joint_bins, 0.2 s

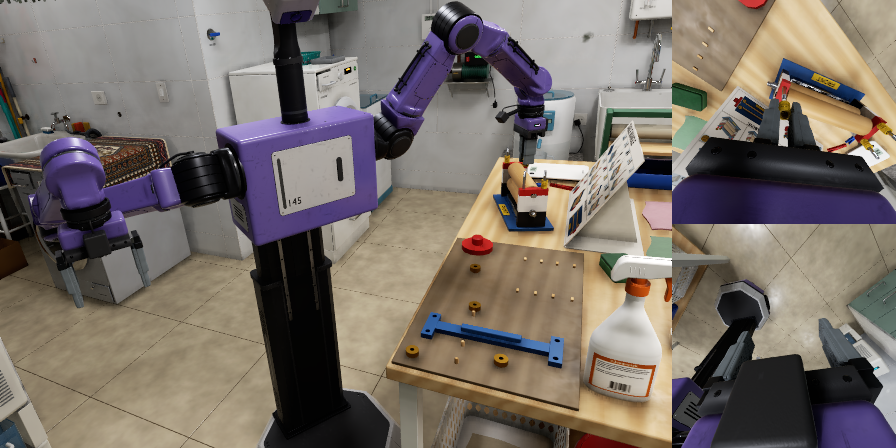R joints 114 118 96 132 -5 -163 90, 259 -460 270, 0 0 -100, 0 -100 0, 94. L joints 155 17 -81 107 45 -65 -15, 168 650 227, 0 1 -100, -90 44 0, 17. Torso joints 803. Base. Camera 1044 -433 661, -81 42 -42, 49 87 -9

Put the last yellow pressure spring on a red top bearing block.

128 128 128 128 128 128 128 255 127 131 130 129 128 133 125 24 128 128 128 128
